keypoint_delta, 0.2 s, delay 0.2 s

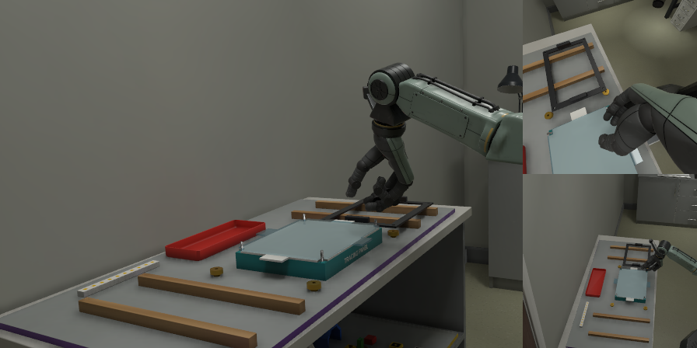R 201 242 1225, -62 74 28, 79 57 23, 29, tips 20 32 149, 30 80 150, 9 80 150, -13 48 80. Base. Camera 370, -1 15 99, 100 6 0

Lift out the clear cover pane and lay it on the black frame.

R525552410475434539454468503t500499500i500499500r500500500 B500500500
